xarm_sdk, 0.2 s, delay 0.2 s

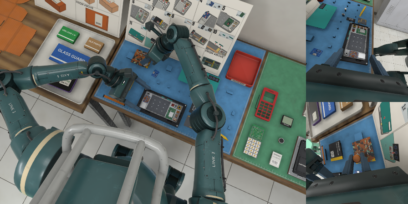R 526 156 40, -25 50 -83, 96 -1 -29, 20. L 375 101 41, -1 -77 -64, -100 1 1, 81. Base. Camera 128 -62 949, 26 12 -96, 40 -92 -1
right.set_servo_cartesian([525.8, 155.9, 40.2, -160.6, -28.5, 80.0])
right.set_gripper_position(158)
left.set_servo_cartesian([375.5, 101.3, 40.7, 179.2, -50.1, -89.8])
left.set_gripper_position(626)
base.move(0.0, 0.0, 0.0)

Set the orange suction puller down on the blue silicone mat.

right.set_servo_cartesian([511.7, 99.1, 70.0, -163.9, -28.7, 81.4])
right.set_gripper_position(0)
left.set_servo_cartesian([385.3, 85.8, 36.1, 179.1, -50.1, -89.6])
left.set_gripper_position(282)
base.move(0.0, -0.1, 0.0)
